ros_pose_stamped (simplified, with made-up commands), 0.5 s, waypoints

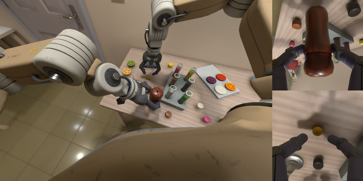R 417 -208 57, 0 1 -100, -45 -89 -1, 36, tips 0 -27 146, 0 26 147. L 228 -147 129, 0 -67 -75, 100 -1 0, 42, tips 0 30 145, 0 -29 146. Base. Head -18 59. Camera 89 -22 472, 49 -15 -86, -30 -95 0
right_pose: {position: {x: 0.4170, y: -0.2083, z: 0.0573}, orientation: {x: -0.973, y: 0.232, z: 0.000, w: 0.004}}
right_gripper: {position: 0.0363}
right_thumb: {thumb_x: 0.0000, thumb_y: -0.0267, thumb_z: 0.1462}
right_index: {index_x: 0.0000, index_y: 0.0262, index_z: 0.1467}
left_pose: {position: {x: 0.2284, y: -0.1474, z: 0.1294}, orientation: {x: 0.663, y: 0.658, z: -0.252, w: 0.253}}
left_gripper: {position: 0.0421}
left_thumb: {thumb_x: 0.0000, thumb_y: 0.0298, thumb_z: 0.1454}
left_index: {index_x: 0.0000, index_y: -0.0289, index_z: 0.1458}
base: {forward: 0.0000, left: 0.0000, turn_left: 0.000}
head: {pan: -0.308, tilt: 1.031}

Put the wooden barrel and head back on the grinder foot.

right_pose: {position: {x: 0.4170, y: -0.2082, z: 0.0573}, orientation: {x: -0.973, y: 0.232, z: 0.000, w: 0.004}}
right_gripper: {position: 0.0366}
right_thumb: {thumb_x: 0.0000, thumb_y: -0.0272, thumb_z: 0.1462}
right_index: {index_x: 0.0000, index_y: 0.0270, index_z: 0.1468}
left_pose: {position: {x: 0.3017, y: -0.1100, z: 0.2386}, orientation: {x: 0.663, y: 0.658, z: -0.253, w: 0.252}}
left_gripper: {position: 0.0271}
left_thumb: {thumb_x: 0.0000, thumb_y: 0.0079, thumb_z: 0.1384}
left_index: {index_x: 0.0000, index_y: 0.0028, index_z: 0.1338}
base: {forward: 0.0001, left: -0.0001, turn_left: 0.000}
head: {pan: -0.308, tilt: 1.029}
